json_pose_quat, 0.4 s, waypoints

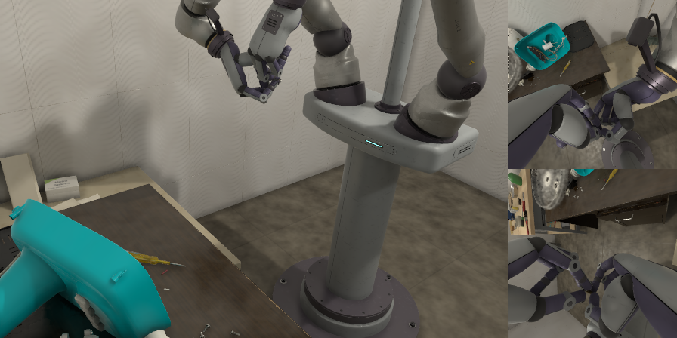R 461 38 1000, -68 74 -4, 40 33 -85, 0, tips 17 42 113, 24 57 115, 6 32 81, -11 28 72. L 490 37 1029, -53 -23 -81, -83 -6 56, 1, tips 16 -42 137, 23 -60 138, 5 -60 138, -11 -29 76. Camera 1171 747 1340, -58 -65 -49, -76 65 5
{"right": {"position": [0.461, 0.038, 1.000], "rotation": [0.691, -0.575, -0.433, 0.068], "gripper": 0.000, "thumb": [0.017, 0.042, 0.113], "index": [0.024, 0.057, 0.115], "middle": [0.006, 0.032, 0.081], "ring": [-0.011, 0.028, 0.072]}, "left": {"position": [0.490, 0.037, 1.029], "rotation": [0.276, 0.717, -0.627, -0.131], "gripper": 0.001, "thumb": [0.016, -0.042, 0.137], "index": [0.023, -0.060, 0.138], "middle": [0.005, -0.060, 0.138], "ring": [-0.011, -0.029, 0.076]}}

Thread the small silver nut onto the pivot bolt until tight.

{"right": {"thumb": [0.018, 0.044, 0.110], "index": [0.024, 0.055, 0.113], "middle": [0.005, 0.032, 0.081]}, "left": {"position": [0.488, 0.038, 1.030], "rotation": [0.306, 0.387, -0.870, -0.001], "gripper": 0.000, "thumb": [0.017, -0.048, 0.135], "index": [0.023, -0.057, 0.136], "middle": [0.005, -0.057, 0.137], "ring": [-0.011, -0.029, 0.073]}}
